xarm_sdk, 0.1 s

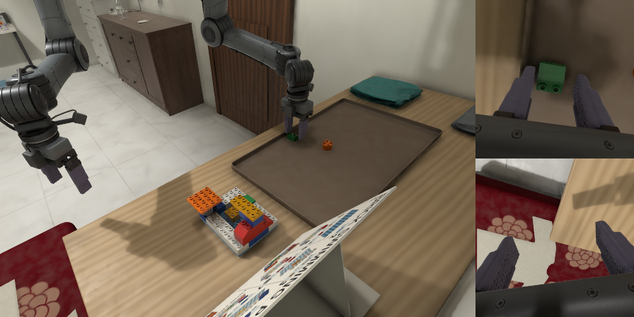R 483 -180 139, 0 0 -100, 50 87 -1, 94. L 226 451 35, 0 0 -100, 80 60 0, 48. Base. Camera 1018 210 560, -79 3 -61, 10 99 -7
right.set_servo_cartesian([482.6, -179.7, 139.0, -179.7, -0.1, 150.0])
right.set_gripper_position(850)
left.set_servo_cartesian([225.7, 451.3, 35.0, -179.8, -0.1, 126.6])
left.set_gripper_position(431)
base.move(0.0, 0.0, 0.0)

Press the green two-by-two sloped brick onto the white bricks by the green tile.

right.set_servo_cartesian([482.8, -179.6, 139.1, -179.7, -0.1, 150.0])
left.set_servo_cartesian([226.1, 451.2, 34.9, -179.8, -0.1, 126.7])
left.set_gripper_position(341)
base.move(0.1, 0.0, 0.0)
